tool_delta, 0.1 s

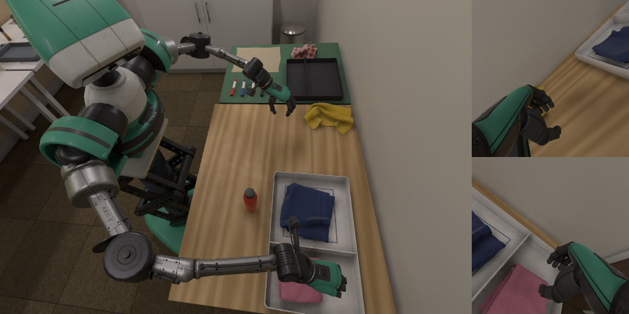R 164 763 102, 3 100 -1, 99 -3 -14, 45, tips 15 17 125, 21 76 125, 4 76 126, -12 77 122, -27 79 109. L 116 725 716, 8 100 -3, -95 8 31, 39, tips 15 -20 124, 21 -74 125, 4 -74 126, -13 -75 122, -28 -77 109. Base. Camera 876, -8 82 57, 99 10 0

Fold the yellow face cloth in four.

R507493479499500499501t500500500i500500500m500500500r500500500l500500500 L500495502503500497499t500500500i500500500m500500500r500501500l500501500 B500500500
